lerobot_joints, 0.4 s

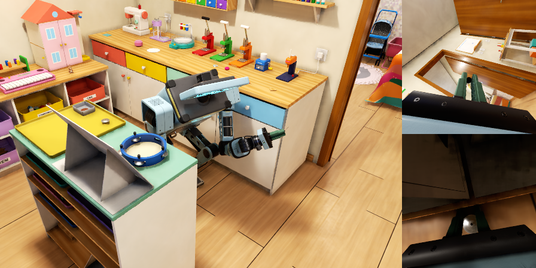R joints 47 -3 8 53 -39 -49 95, 428 -356 15, 10 -46 -88, -98 -22 0, 26. L joints 70 -13 -20 107 -103 -55 -39, 658 218 738, 59 66 47, 26 40 -88, 11. Torso joints 6. Base. Camera 1501 -975 1608, -67 52 -54, 60 80 3
{"right_j1.pos": 47.0, "right_j2.pos": -2.7, "right_j3.pos": 7.6, "right_j4.pos": 53.3, "right_j5.pos": -39.4, "right_j6.pos": -49.0, "right_j7.pos": 95.3, "right_grip.pos": 24, "left_j1.pos": 69.8, "left_j2.pos": -13.1, "left_j3.pos": -19.6, "left_j4.pos": 107.3, "left_j5.pos": -103.5, "left_j6.pos": -55.4, "left_j7.pos": -38.7, "left_grip.pos": 10, "t1.pos": 5.5, "forward.pos": 0.0, "left.pos": 0.0, "turn_left.pos": 0.0}

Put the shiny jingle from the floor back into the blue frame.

{"right_j1.pos": 45.6, "right_j2.pos": -4.0, "right_j3.pos": 8.3, "right_j4.pos": 56.6, "right_j5.pos": -32.6, "right_j6.pos": -50.0, "right_j7.pos": 89.3, "right_grip.pos": 24, "left_j1.pos": 69.8, "left_j2.pos": -13.1, "left_j3.pos": -19.7, "left_j4.pos": 107.2, "left_j5.pos": -103.5, "left_j6.pos": -55.4, "left_j7.pos": -38.7, "left_grip.pos": 0, "t1.pos": 5.5, "forward.pos": 0.0, "left.pos": 0.1, "turn_left.pos": 0.0}
